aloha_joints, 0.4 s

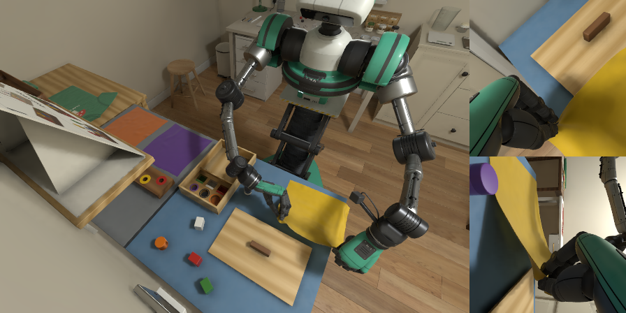R joints 69 14 -72 57 124 -51 -131, 589 111 850, 49 57 -66, -65 74 16, 0, tips 14 43 125, 22 52 126, 4 52 126, -13 47 122, -28 48 110. L joints 50 39 -25 73 59 -77 -4, 606 308 852, -21 -13 -97, -95 27 17, 0, tips 14 -40 124, 21 -50 126, 4 -48 126, -13 -47 121, -28 -49 109. Torso joints 238. Base. Camera 919 162 1534, -53 -36 -77, -53 85 -3
[0.876, 0.684, -0.437, 1.267, 1.035, -1.342, -0.074, 0.00, 0.014, -0.040, 0.124, 0.021, -0.050, 0.126, 0.004, -0.048, 0.126, -0.013, -0.047, 0.121, -0.028, -0.049, 0.109, 1.209, 0.243, -1.264, 1.000, 2.157, -0.884, -2.291, 0.00, 0.014, 0.043, 0.125, 0.022, 0.052, 0.126, 0.004, 0.052, 0.126, -0.013, 0.047, 0.122, -0.028, 0.048, 0.110, 0.238, 0.000, 0.000, 0.000]

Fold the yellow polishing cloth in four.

[0.938, 0.639, -0.451, 1.171, 1.017, -1.312, -0.117, 0.00, 0.016, -0.051, 0.121, 0.021, -0.044, 0.123, 0.004, -0.045, 0.125, -0.013, -0.047, 0.121, -0.028, -0.049, 0.109, 1.234, 0.166, -1.235, 0.844, 2.163, -0.941, -2.345, 0.00, 0.016, 0.053, 0.121, 0.020, 0.045, 0.124, 0.004, 0.049, 0.124, -0.013, 0.047, 0.122, -0.028, 0.048, 0.110, 0.238, 0.000, 0.000, 0.000]
